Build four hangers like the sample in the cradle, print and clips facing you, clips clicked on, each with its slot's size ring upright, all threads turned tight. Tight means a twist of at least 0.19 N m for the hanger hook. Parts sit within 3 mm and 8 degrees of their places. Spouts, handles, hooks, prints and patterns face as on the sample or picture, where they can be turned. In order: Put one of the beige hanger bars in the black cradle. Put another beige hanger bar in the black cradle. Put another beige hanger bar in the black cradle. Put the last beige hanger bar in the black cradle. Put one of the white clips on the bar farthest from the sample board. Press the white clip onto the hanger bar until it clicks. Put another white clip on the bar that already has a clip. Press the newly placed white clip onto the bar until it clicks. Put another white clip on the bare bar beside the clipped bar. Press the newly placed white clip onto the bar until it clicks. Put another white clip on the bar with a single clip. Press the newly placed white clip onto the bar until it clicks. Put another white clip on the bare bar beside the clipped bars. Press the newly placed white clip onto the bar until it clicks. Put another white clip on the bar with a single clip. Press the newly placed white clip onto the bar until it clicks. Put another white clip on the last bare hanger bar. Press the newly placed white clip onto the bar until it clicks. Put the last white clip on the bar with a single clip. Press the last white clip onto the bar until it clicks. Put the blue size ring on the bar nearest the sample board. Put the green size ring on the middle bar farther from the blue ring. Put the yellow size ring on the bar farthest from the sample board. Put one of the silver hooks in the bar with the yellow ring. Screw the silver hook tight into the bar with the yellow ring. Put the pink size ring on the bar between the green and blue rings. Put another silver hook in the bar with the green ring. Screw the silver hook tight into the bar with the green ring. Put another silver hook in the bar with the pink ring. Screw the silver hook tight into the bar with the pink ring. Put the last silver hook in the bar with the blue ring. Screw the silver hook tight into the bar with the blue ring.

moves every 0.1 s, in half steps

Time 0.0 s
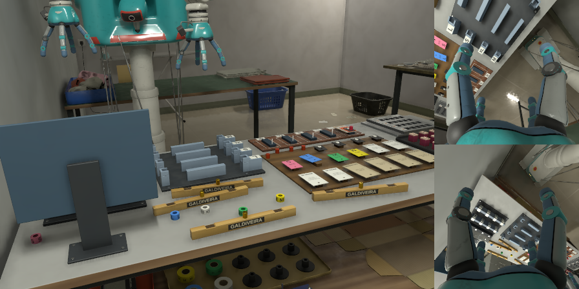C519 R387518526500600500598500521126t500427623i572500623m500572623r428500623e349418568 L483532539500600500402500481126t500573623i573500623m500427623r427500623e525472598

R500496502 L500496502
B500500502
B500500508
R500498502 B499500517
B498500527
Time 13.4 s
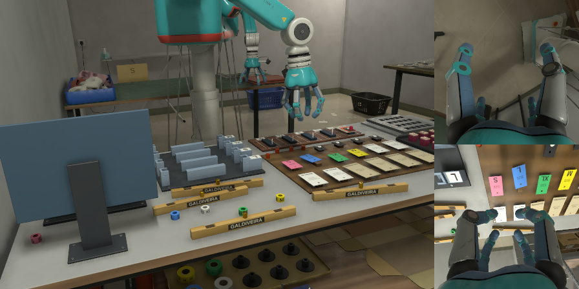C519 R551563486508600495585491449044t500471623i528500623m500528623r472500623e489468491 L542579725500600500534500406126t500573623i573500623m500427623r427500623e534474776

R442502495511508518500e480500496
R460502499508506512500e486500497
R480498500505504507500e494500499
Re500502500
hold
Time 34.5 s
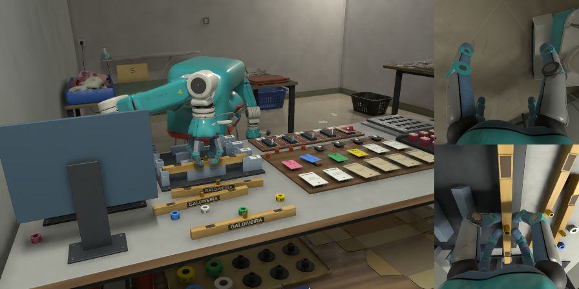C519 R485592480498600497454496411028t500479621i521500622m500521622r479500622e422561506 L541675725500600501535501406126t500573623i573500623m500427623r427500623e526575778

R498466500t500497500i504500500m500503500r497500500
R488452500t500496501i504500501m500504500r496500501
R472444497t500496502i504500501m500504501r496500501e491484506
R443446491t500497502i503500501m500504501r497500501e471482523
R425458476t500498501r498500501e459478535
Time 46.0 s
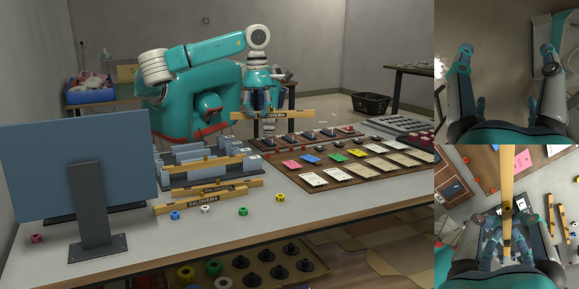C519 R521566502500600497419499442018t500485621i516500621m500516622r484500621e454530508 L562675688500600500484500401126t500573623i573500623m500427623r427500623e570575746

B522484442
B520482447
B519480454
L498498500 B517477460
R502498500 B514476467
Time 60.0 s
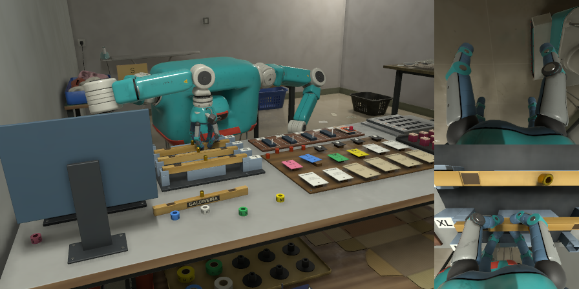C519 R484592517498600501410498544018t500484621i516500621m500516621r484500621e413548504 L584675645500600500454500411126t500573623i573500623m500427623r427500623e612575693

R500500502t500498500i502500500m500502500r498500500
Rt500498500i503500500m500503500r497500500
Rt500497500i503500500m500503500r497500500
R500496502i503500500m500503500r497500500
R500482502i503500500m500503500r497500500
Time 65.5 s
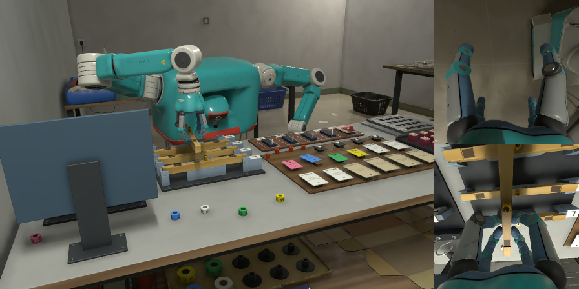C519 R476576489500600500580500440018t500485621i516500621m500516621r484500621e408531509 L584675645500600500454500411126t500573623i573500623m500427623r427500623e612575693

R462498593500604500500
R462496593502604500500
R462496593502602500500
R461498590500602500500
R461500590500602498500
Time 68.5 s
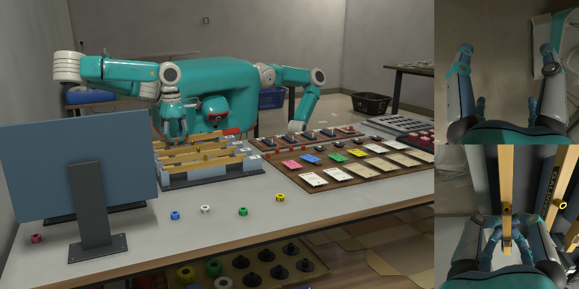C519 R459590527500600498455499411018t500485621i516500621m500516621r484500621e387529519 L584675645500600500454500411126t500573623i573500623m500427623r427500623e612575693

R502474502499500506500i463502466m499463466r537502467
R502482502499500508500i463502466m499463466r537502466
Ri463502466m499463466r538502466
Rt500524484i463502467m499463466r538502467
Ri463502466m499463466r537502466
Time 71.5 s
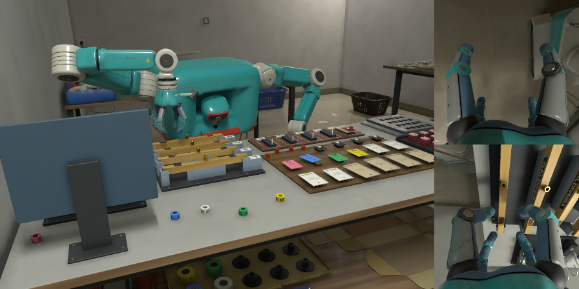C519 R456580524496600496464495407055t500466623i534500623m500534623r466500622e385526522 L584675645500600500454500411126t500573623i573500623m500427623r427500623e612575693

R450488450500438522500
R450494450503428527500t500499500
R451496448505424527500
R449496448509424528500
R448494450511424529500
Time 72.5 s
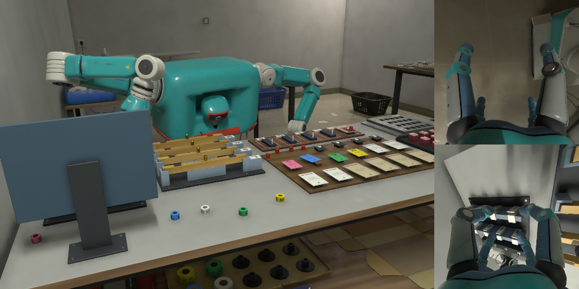C519 R427578495458590486578528444059t500464623i536500623m500536623r464500623e380530524 L584675645500600500454500411126t500573623i573500623m500427623r427500623e612575693

R461514460510472514500
R471520472505486507500
R486518487
R496510497
hold
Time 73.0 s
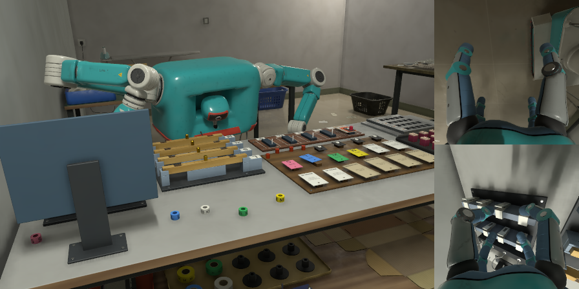C519 R422583489455588485582533453059t500464623i536500623m500536623r464500623e378532525 L584675645500600500454500411126t500573623i573500623m500427623r427500623e612575693

hold
hold
R504516503
R506532503
R504536503
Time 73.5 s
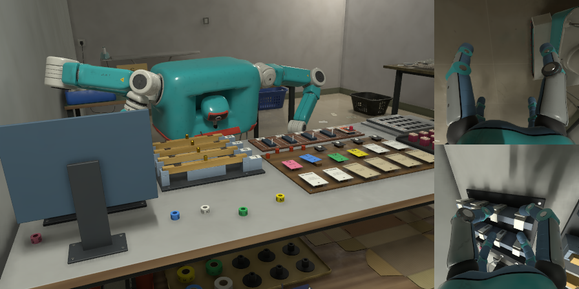C519 R423587490455588485582533453059t500464623i536500623m500536623r464500623e379533524 L584675645500600500454500411126t500573623i573500623m500427623r427500623e612575693

R500526502t500504500i496500500m500496500r504500500
R500514502i495500500m500495500
R500504502t500504500i495500500r504500500
Rt500504500i495500500m500495500r504500500
Rt500504500i495500500m500495500r504500500
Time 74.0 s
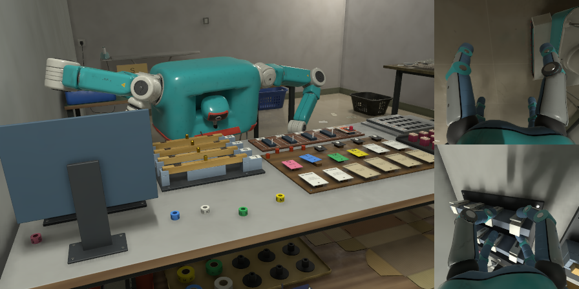C519 R423590490455588485582533453048t500469623i530500623m500531623r469500623e379534523 L584675645500600500454500411126t500573623i573500623m500427623r427500623e612575693

R500498500t500504500r504500500
Rt500503499i495500498m500495498r504500499
Rt500511496i483500493m500482493r516500494
Rt500518492i472500486m500472486r526500487
Rm500473487
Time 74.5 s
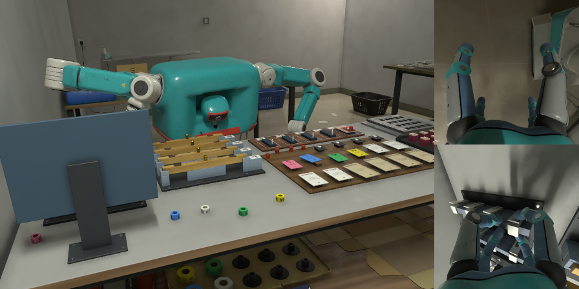C519 R423590490456588485582533453028t500485617i525500621m500527622r489500615e379534523 L584675645500600500454500411126t500573623i573500623m500427623r427500623e612575693

Rt500491505i502500502m500501502r488500506
Rt500485507i503500502
R500488502i503500502
R500472502m500498500
R498452500
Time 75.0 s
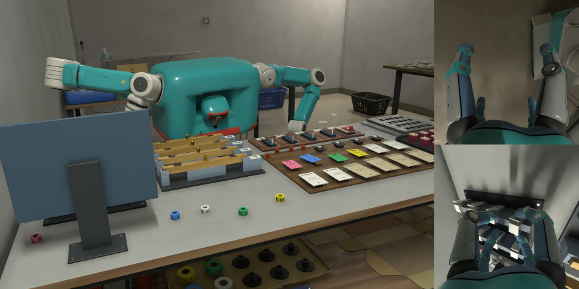C519 R423587490455588485582533453043t500473623i529500624m500530624r474500623e379534524 L584675645500600500454500411126t500573623i573500623m500427623r427500623e612575693

R498434500m500497499
R501426504i499500499m500497499
R508426514i498500499m500497499
R522442537m500497499e512474502
R542468567i497500499e521466498
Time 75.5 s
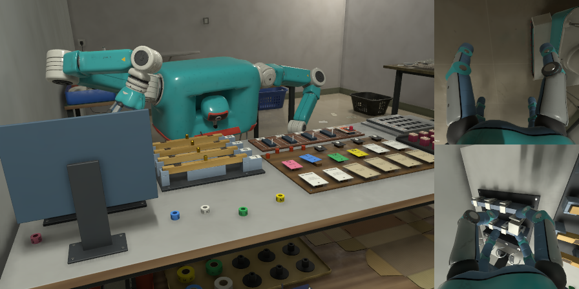C519 R426571495456588485582533453042t500473623i529500624m500528624r473500623e380529525 L584675645500600500454500411126t500573623i573500623m500427623r427500623e612575693

R558488590m500497499e532468490
R564498602i497500499e544470482
R566504606i497500499e557464480
R567508608m500497499e571460477
R556526590i496500499e570474476
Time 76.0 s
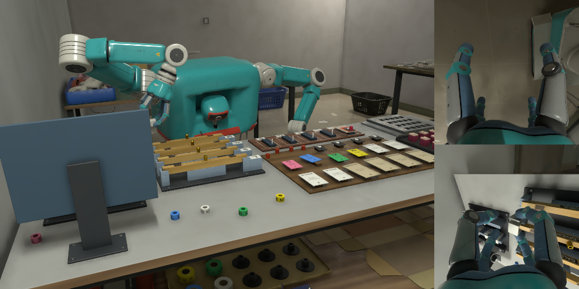C519 R443571522455588484582533453042t500473623i528500623m500528623r473500623e393519520 L584675645500600500454500411126t500573623i573500623m500427623r427500623e612575693

R535552551
R517562519
R506550501i496500499
R502532498m500496499
R500514498
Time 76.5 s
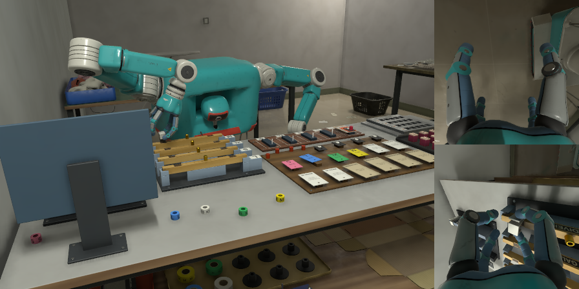C519 R446584526455588485582533453042t500473623i528500623m500528623r473500623e402521516 L584675645500600500454500411126t500573623i573500623m500427623r427500623e612575693

Ri495500499
hold
hold
Rm500496498
R500502498
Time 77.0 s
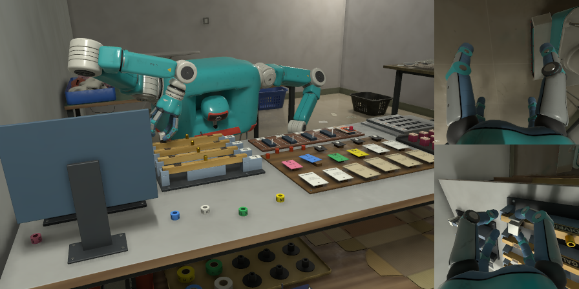C519 R447584525455588485582533453042t500473623i528500623m500528623r473500623e402522515 L584675645500600500454500411126t500573623i573500623m500427623r427500623e612575693

R503506493497500504500
R503512493
R503516496
R500518500
R500518502
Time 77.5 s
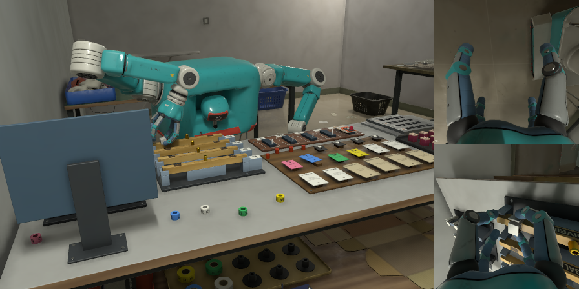C519 R447589524454587484581534452042t500473623i528500623m500528623r473500623e404523514 L584675645500600500454500411126t500573623i573500623m500427623r427500623e612575693

R500512502t500491500i505500499m500505500r491500500
R500506502i507500499m500508500r490500500
Ri508500499m500508500
R500498500500500502500t500497500i506500500
R500496500
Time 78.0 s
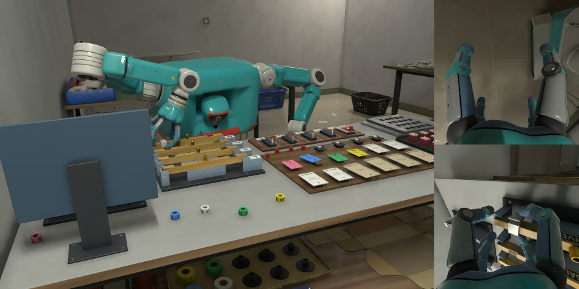C519 R447590524453587484581535452059t500464623i536500622m500536623r464500623e405524513 L584675645500600500454500411126t500573623i573500623m500427623r427500623e612575693

R500492502
R500482502i501500501
R498468502
R498464498501500496500
R498472487503500493500
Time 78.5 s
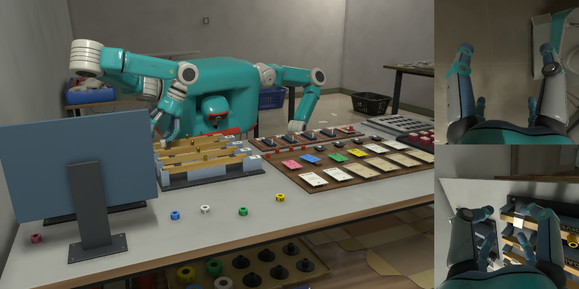C519 R447584524455588484581533452060t500463623i537500623m500537623r463500623e403522515 L584675645500600500454500411126t500573623i573500623m500427623r427500623e612575693

R498484477505500483500
R495494473509500473500
R495502473509500471500
R496508477506500479500
R499516484504500489500
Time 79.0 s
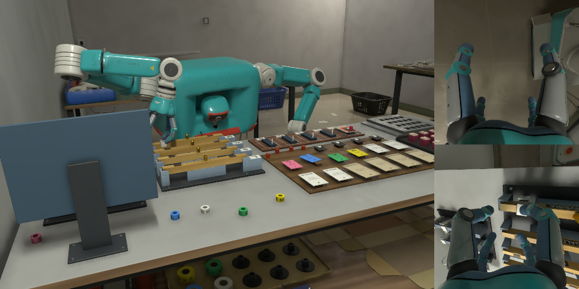C519 R447585517473596491587520454060t500463623i537500623m500537623r463500623e389525520 L584675645500600500454500411126t500573623i573500623m500427623r427500623e612575693

R500524492
R498528498
R496534497
R497534495
R496530491i505500505
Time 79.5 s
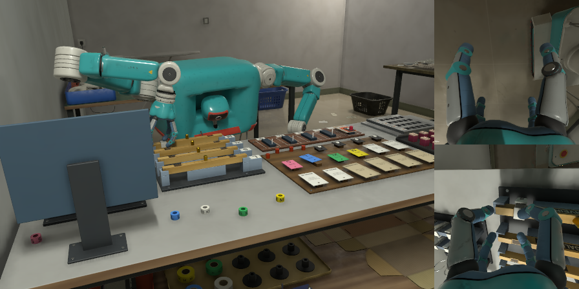C519 R447588518476597493588519455060t500463623i532500618m500537623r463500623e388527520 L584675646500600500454500411126t500573623i573500623m500427623r427500623e612575693

Ri507500507
Ri509500509
Ri510500509
R494516489i511500510
R494498489i513500510
R494478489i513500509e503486505
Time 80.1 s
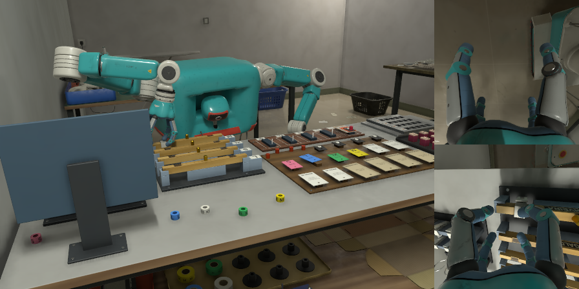C519 R447586518476597493588519455060t500463623i534500623m500537623r463500623e388527520 L584675646500600500454500411126t500573623i573500623m500427623r427500623e612575693

R493458493i512500505e500480508
R480446486495500505500i508500501
R459452468495500507500i496500497
R435474447494500511500i493500496
R421490432493500513500i493500496
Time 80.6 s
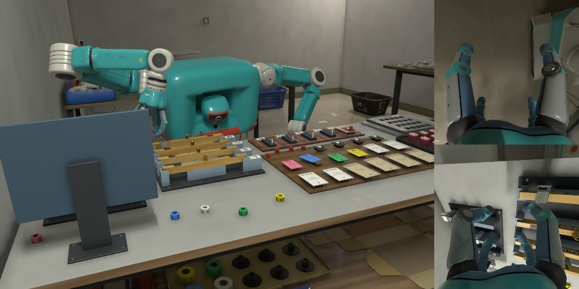C519 R439577510471595490586522454060t500463623i540500625m500537623r463500623e382525525 L584675645500600500454500411126t500573623i573500623m500427623r427500623e612575693

R412500427495500515500
R410502426495500517500
R415504431495500515500
R420506436495500513500
R435512447496500511500
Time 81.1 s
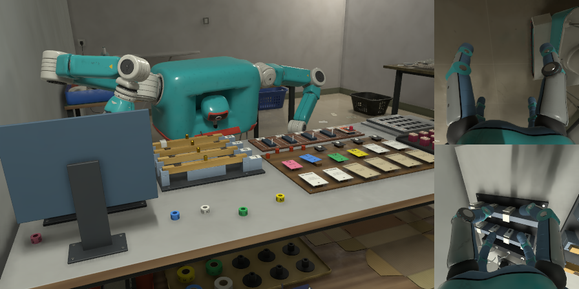C519 R418578492459590487583530453060t500463623i536500623m500537623r463500623e373530531 L584675645500600500454500411126t500573623i573500623m500427623r427500623e612575693

R456522463497500507500
R475524479
R489516492
R498506500
hold
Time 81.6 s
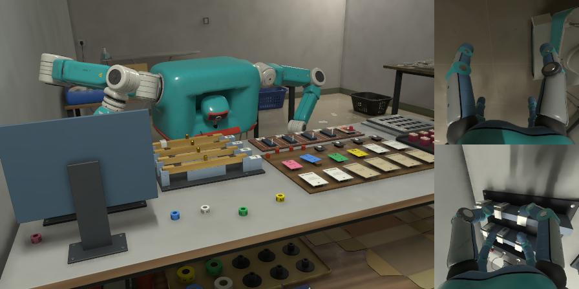C519 R409583485456588485582533453060t500463623i536500623m500537623r463500623e371531532 L584675645500600500454500411126t500573623i573500623m500427623r427500623e612575693

R500500500
hold
hold
R502514500
R502532500
R500534500
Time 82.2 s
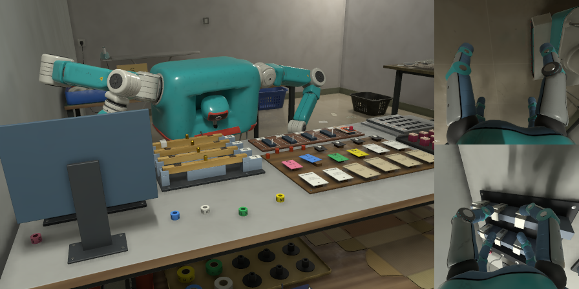C519 R409586485455588485582533453060t500463623i536500623m500537623r463500623e372532531 L584675645500600500454500411126t500573623i573500623m500427623r427500623e612575693

R500526502498500500500t500504500i496500500m500497501r505500500
R500514502t500505500i495500500m500491501
Rt500505500i495500500m500496500r505500500
R498500500t500505500i495500500m500494500r505500500
Rt500505500i495500500m500496500r505500500
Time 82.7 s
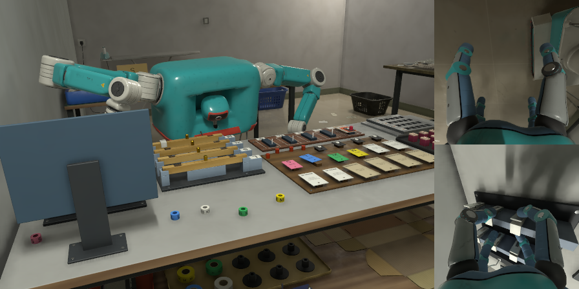C519 R409590485456588484582533453048t500469623i531500623m500531623r469500623e372533531 L584675645500600500454500411126t500573623i573500623m500427623r427500623e612575693

Rt500505499i493500498m500492498r507500498
Rt500513495i481500493m500479492r520500492
Rt500520491i471500486m500470485r528500486
Rt500497502i500500501m500501501r495500502
hold
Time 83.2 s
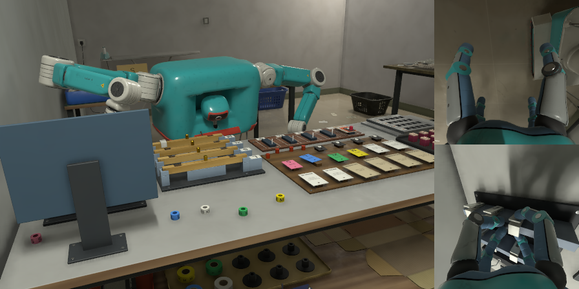C519 R409591485456588485582533453026t500486617i526500622m500525622r491500615e372533531 L584675645500600500454500411126t500573623i573500623m500427623r427500623e612575693

Rm500502501
Rt500495501
hold
Ri498500500
R500492502
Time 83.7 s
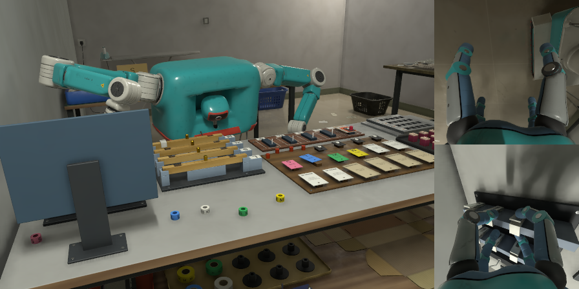C519 R409590485456588485582533453043t500473623i529500624m500529624r473500623e372533531 L584675645500600500454500411126t500573623i573500623m500427623r427500623e612575693

R500474502i497500500
R500454502m500498499
R500436500i497500499
R504426503m500497499
R514426511m500497499e510480500
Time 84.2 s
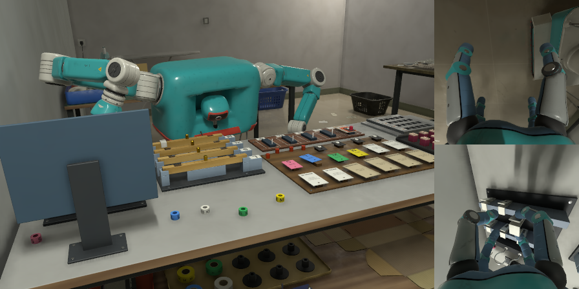C519 R410578485456588484582533453043t500473623i528500624m500529623r473500623e371531532 L584675645500600500454500411126t500573623i573500623m500427623r427500623e612575693

R532438524
R563460544
R589484566i497500499m500497499
R602496574m500496499
R605500579e573470457
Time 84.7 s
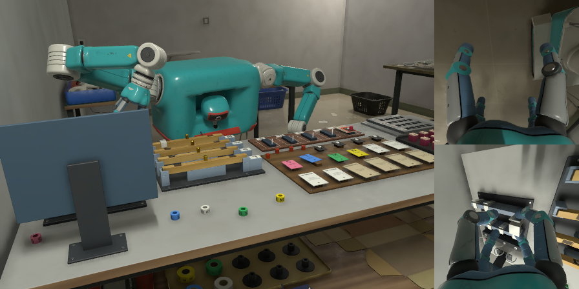C519 R430569500455588484582533453042t500473623i528500623m500528623r473500623e381525525 L584675645500600500454500411126t500573623i573500623m500427623r427500623e612575693

R607502579e588450466
R607502579m500496499e600436478
R607500579e610434486
R603502578i497500498e614448489
R605502579m500495499e622462492
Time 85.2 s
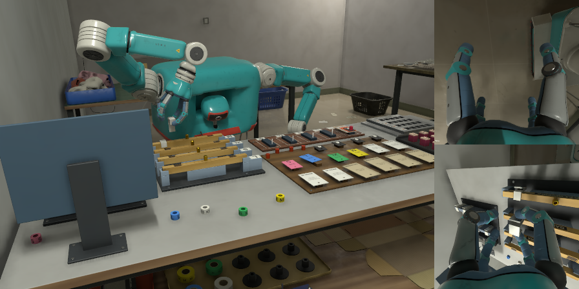C519 R459571521455588484582533453042t500473623i528500623m500528623r473500623e409511519 L584675645500600500454500411126t500573623i573500623m500427623r427500623e612575693

R608502577e626472499
R606502577e627478507
R597512571e617486514
R570536550i496500500
R540556524
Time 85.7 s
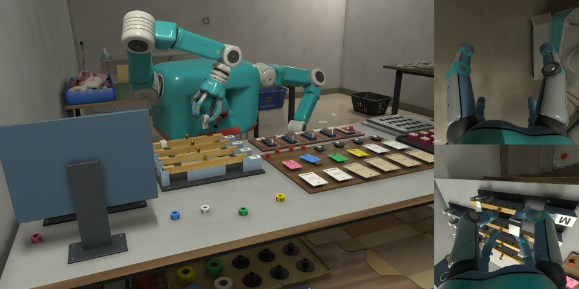C519 R482576538455588484582533453041t500473623i528500623m500527623r473500623e440506521 L584675645500600500454500411126t500573623i573500623m500427623r427500623e612575693

R515556505
R505542497i495500499
R500522498
Ri495500499
hold
R500498500
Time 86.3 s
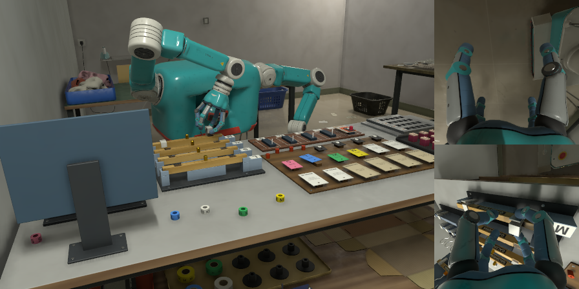C519 R484584538455588484582533453041t500473623i528500623m500527623r473500623e445511519 L584675645500600500454500411126t500573623i573500623m500427623r427500623e612575693

hold
hold
Ri495500498m500496498
R498498500
R501504494
R501510492498500502500i495500499
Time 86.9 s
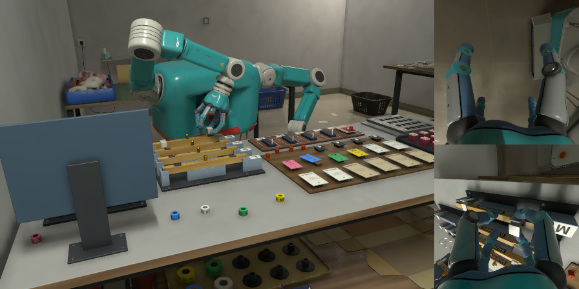C519 R484585537455588484582533453042t500473623i527500623m500528623r473500623e445511519 L584675645500600500454500411126t500573623i573500623m500427623r427500623e612575693

R501516494m500495499
R500518500
R500518502
R500514502t500494500i501500499m500502499r494500500
Rt500491500i506500499m500507500r490500500
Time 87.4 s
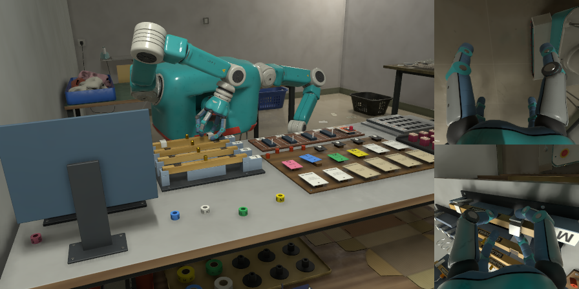C519 R484590537455588484582533452046t500469623i529500623m500528623r470500623e447514518 L584675645500600500454500411126t500573623i573500623m500427623r427500623e612575693

R500502500t500492500i507500499m500509500
Ri507500500m500508500r495500500
R500498502
R498492502m500502500
R498486502
